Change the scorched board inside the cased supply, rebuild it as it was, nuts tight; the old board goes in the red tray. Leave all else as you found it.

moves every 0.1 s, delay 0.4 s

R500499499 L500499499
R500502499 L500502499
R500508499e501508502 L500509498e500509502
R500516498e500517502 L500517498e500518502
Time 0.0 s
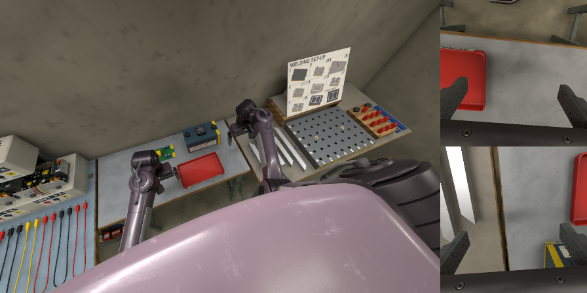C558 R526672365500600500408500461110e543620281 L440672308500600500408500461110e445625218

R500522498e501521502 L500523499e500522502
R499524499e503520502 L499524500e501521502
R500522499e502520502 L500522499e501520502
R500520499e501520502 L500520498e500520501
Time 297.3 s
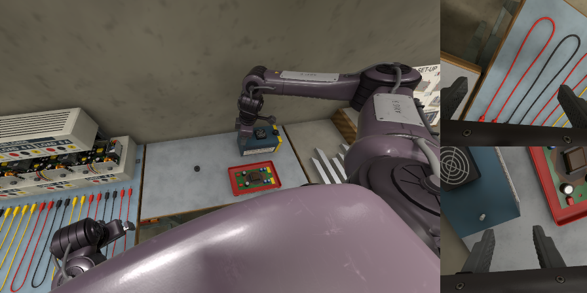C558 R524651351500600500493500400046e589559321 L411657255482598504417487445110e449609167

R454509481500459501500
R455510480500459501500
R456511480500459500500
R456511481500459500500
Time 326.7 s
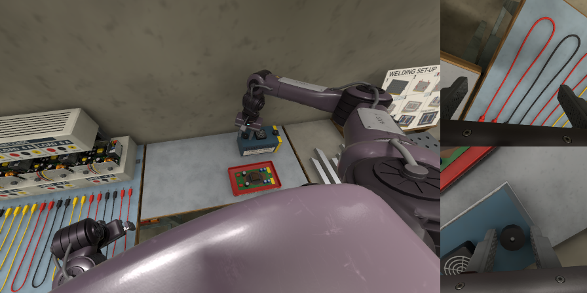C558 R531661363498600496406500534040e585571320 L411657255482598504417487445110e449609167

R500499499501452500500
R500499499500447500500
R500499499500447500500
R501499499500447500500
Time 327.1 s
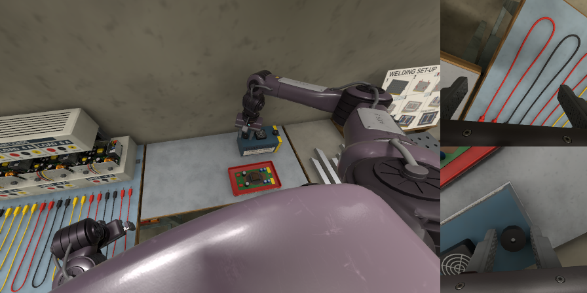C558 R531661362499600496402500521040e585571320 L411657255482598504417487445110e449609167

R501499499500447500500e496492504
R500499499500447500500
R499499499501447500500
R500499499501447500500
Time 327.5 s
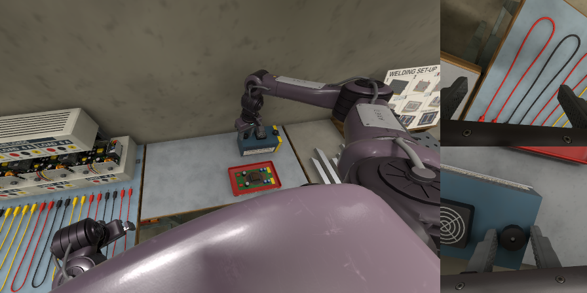C558 R531661362501600496416499445040e584568321 L411657255482598504417487445110e450609167

R500498500500447500500
R500499499500447499500e498491503
R500499499501447500500
R500499500500447500500
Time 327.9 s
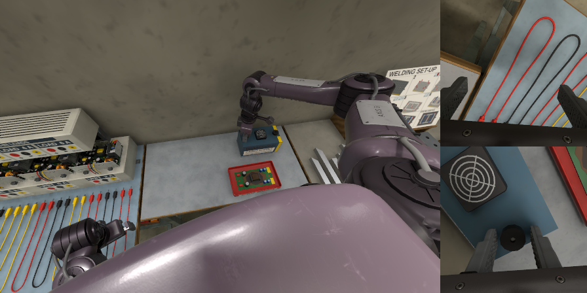C558 R531661362503600499482500402040e584565322 L411658255482598504417487445110e450609167

R500499499500447500500
R499499499501447500500
R500499499500447500500
R499499500500447500500e499491502
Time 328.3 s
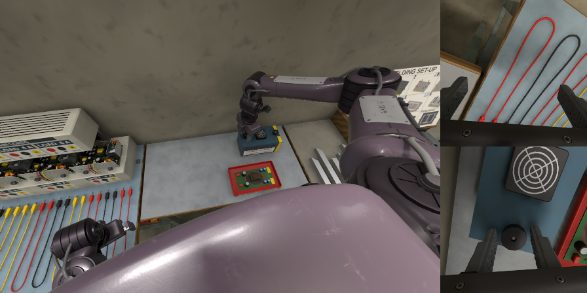C558 R532661363503600502558500419040e584562323 L411657255482598503417487445110e450609167

R499499499500447500500
R499499499501446500500
R499499498500447500500
R499499498500447500500
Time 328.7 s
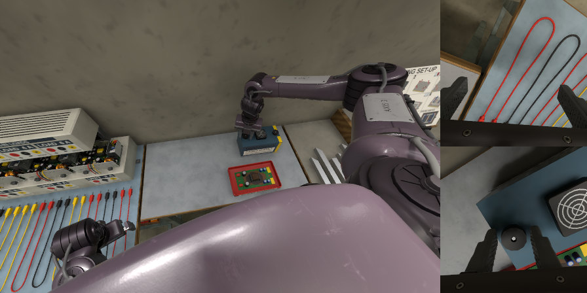C558 R531661363501600504599500486040e585560323 L411657255482598504417487445110e449609167

R499499499500447500500
R500499498500447500500e494491504
R499499499500447500500
R500499498500447500500
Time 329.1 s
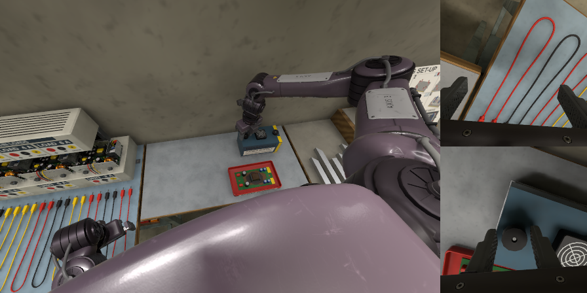C558 R531661363498600503579500562040e586556323 L411657255482598504417487445110e449609167

R500499498500459500500
R500499499500480500500
hold
hold
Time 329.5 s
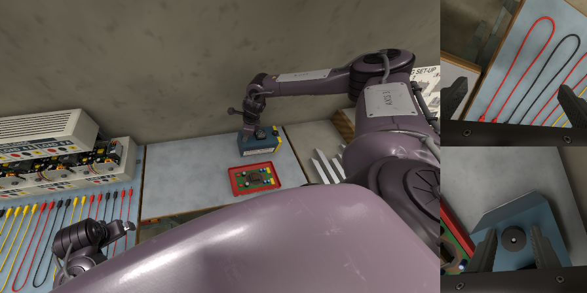C558 R531662363496600501510500599040e584553324 L411658255482598504417487445110e449609167

hold
hold
R500499499501500500478
hold
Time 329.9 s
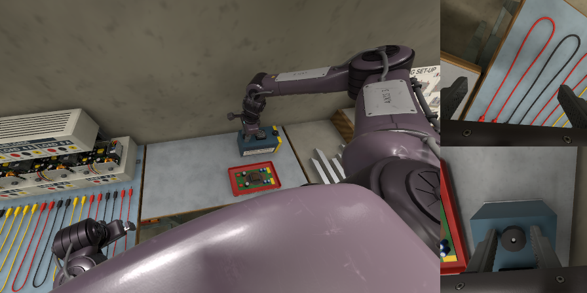C558 R531662363496600499482500598040e583552324 L411658255482598504417487445110e450609167

hold
hold
hold
hold
R499499499500512500500
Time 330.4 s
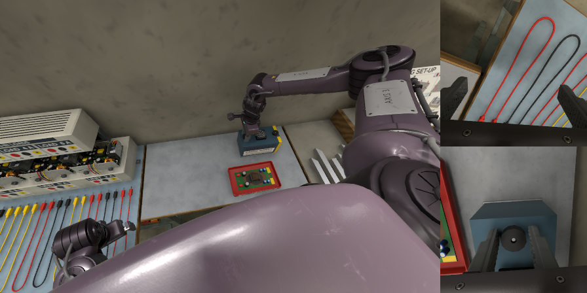C558 R531662363496600500482499598029e583552324 L411658255482598504417487445110e450609167

R499499499500534501500
R500499499500548501500
R500499499500552500500e503506498
R500499499500554500500
R500499499500554501500
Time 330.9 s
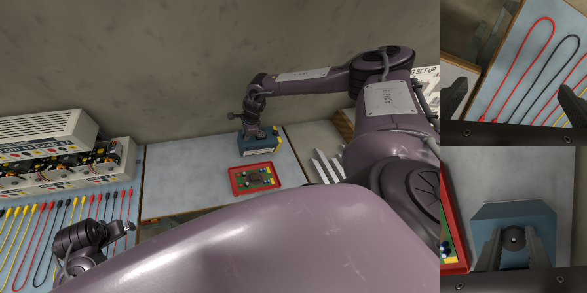C558 R531662363496600500489499599027e583552324 L411658255482598504417487445110e450609167

R500499499500553501500
R500499499500553500500
R500499498500553500500e497505501
R500498498500553500500
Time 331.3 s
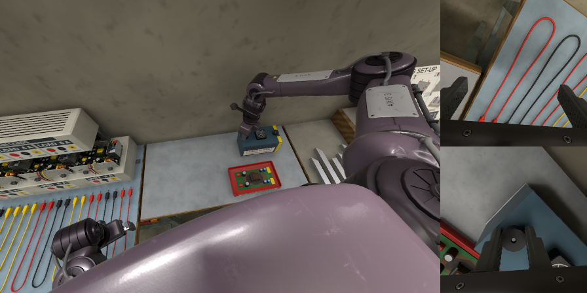C558 R531661363497600503561499579027e585555323 L411657255482598503417487445110e450609167

R500498498500553500500
R500498498500553500500
R500498498500554500500
R499498498500554500500e496504501
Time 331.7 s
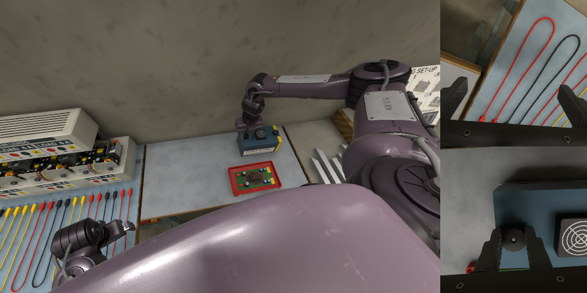C558 R531661363500600504599499511027e585558323 L411657255482598504417487445110e449609167

R499498498500553500500
R499498498500553500500
R499498498500553500500
R499498498500553500500
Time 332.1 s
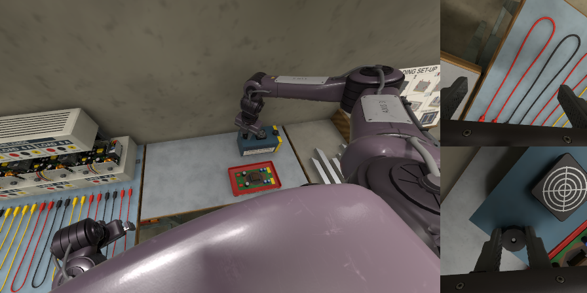C558 R532661363503600503576499435027e585561322 L411657255482598503417487445110e449609167

R499498498500553500500
R499498498500554500500e498504500
R498498498500554500500
R498498498500553500500
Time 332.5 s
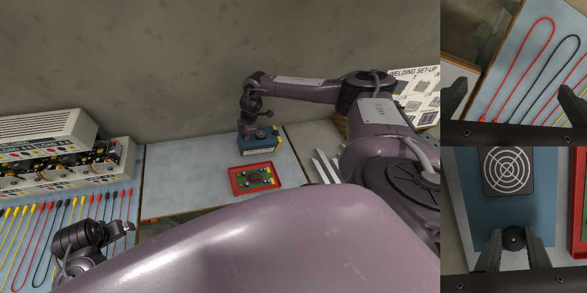C558 R532661362504600500506499400027e583564322 L411657255482598504417487445110e449609167

R498498498500553500500
R498498499500553500500
R498498499500553500500
R499498499500553500500e503504497
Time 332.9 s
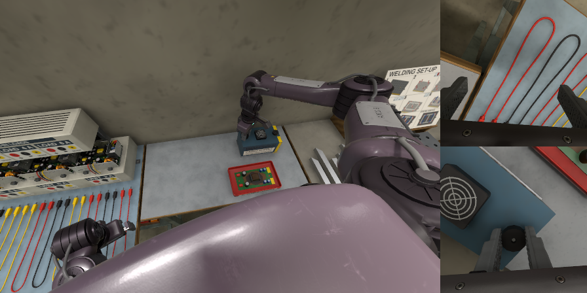C558 R531661362503600497432500427027e584567322 L411657255482598504417487445110e449609167

R499498499500541500500
R499498499500520500500
hold
hold
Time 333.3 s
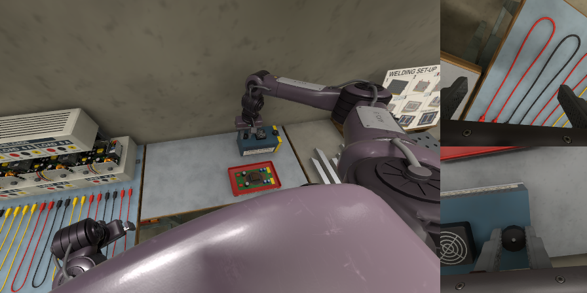C558 R531661362500600496400500498027e585570320 L411657255482598504417487445110e449609167

R499498499500500500513
hold
hold
hold
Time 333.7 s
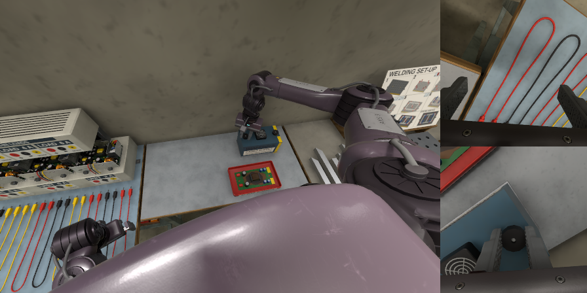C558 R531661362498600496406500535027e586571320 L411657255482598504417487445110e449609167

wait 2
R501499498500496500500
R501499498500478500500
R500499498500459500500
R500500499500450500500
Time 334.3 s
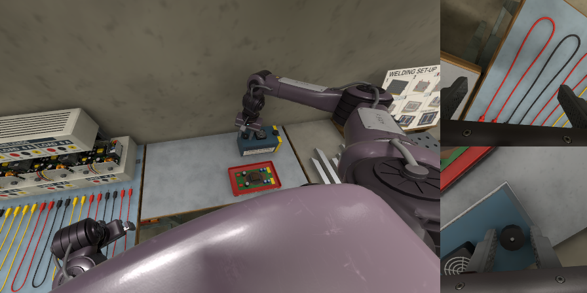C558 R531661362498600496406499535040e586571320 L411657255482598504417487445110e450609167

R500499499500449500500e495492505
R501499499501449500500
R500499499501448500500
R501499499500448499500
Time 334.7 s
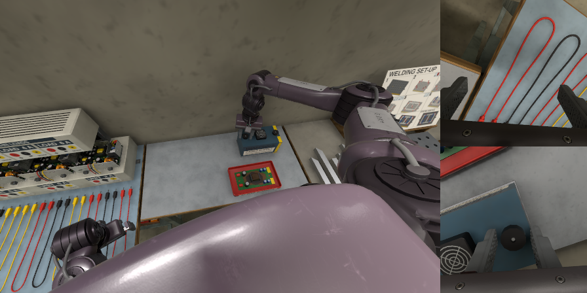C558 R531661362499600496400499504040e585570320 L411657255482598504417487445110e449609167

R500499499500448500500
R500499500500448500500e498492503
R500499499500449500500
R500498499500448500500
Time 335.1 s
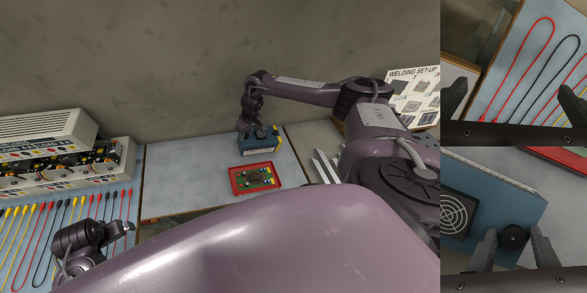C558 R531661362502600497427499432040e584567322 L411657255482598504417487445110e450609167

R500499499501448500500
R500499499501448500500
R500499499500449500500e501491501
R499499500500449500500
